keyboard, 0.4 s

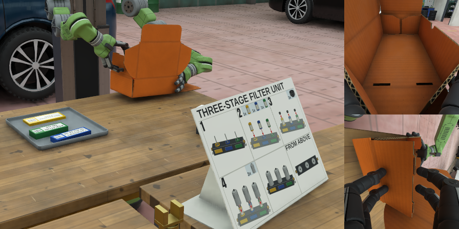R -188 438 1885, 60 64 48, 50 -77 40, 52, tips 19 -34 146, 18 34 146, -18 34 146, -18 -34 147. L -27 562 2016, -76 21 -61, -63 0 78, 126, tips 18 91 135, 18 -92 135, -18 -89 136, -18 91 135. Base. Camera 602, 1 33 94, 100 -3 0

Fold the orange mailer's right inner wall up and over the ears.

R> a6 r4 s6 i9 l12 x1 L> thumb 1 -1 0 index 0 1 1 ring 0 -2 2
